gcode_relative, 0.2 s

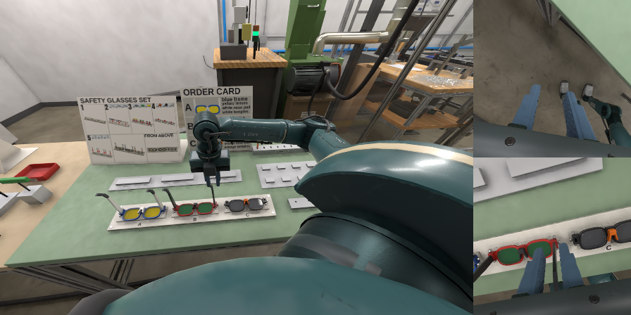R 399 -205 115, 0 2 -100, -57 -82 -2, 20. L 461 324 131, 0 0 -100, -9 -100 0, 32. Base. Head -40 42. Camera 94 -53 525, 57 -47 -67, -64 -77 0

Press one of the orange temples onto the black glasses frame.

T1 G91 G1 X17.2 Y-32.6 Z11.6
